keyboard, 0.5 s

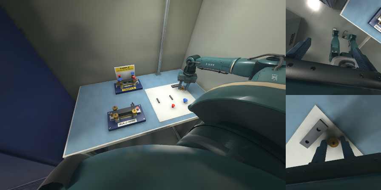R 292 464 528, 0 100 0, 97 0 -25, 36. L -332 141 20, 0 100 0, 82 0 57, 110. Base. Head -34 46. Camera 478, 0 71 70, 100 0 0

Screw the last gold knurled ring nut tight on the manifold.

R> x36
